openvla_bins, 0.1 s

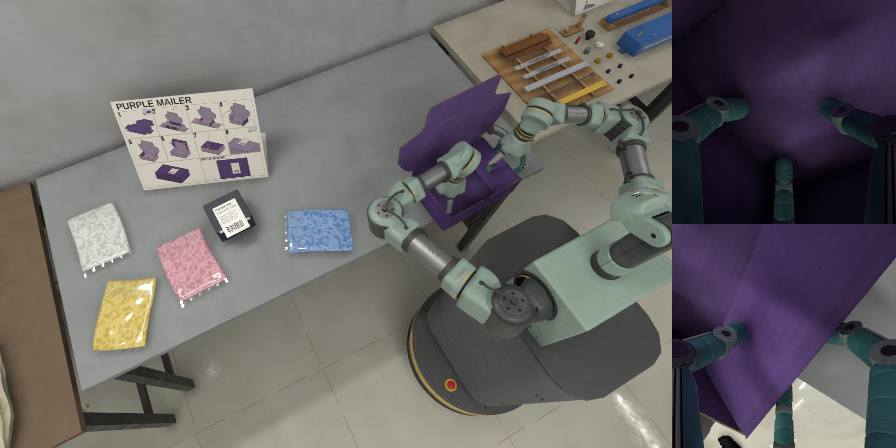R 541 -194 1332, -13 49 86, 86 -38 35, 72, tips 0 -45 147, 38 22 146, -38 22 147. L 351 -79 1325, -1 43 90, 87 -44 22, 72, tips 0 44 147, 38 -22 147, -39 -22 146. Base. Camera 1978, 0 -43 -90

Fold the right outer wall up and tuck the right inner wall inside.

129 128 135 131 133 126 129 128 128 128 128 128 128 128 128 128 128 128 128 128 128 128 131 128 128 128 128 128 128 128 128 128 128 128 128
